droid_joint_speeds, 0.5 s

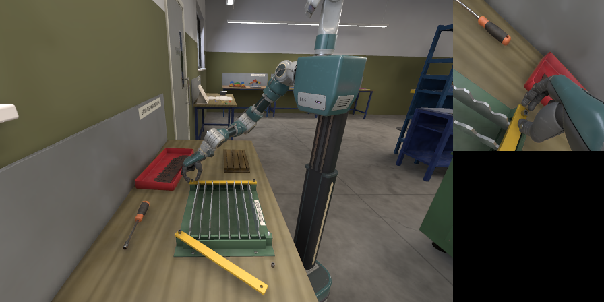R joints 16 34 -33 98 4 -75 61, 537 -230 59, -1 -2 -100, 90 -44 0, 22, tips 15 28 124, 23 65 125, 7 65 125, -10 40 63, -22 39 58. Torso joints 879. Base. Camera 841 584 553, -47 -79 -38, -86 51 2

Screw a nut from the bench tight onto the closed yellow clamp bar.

[0.31, 0.54, -0.43, -0.22, 1.59, 1.02, -1.99, 0.77, 0.000, 0.000, 0.000, 0.000, 0.000, 0.000, 0.000, 0.000, 0.000, 0.000, 0.000, 0.005, 0.000, 0.000, 0.000, 0.000, 0.000, 0.000, 0.000]
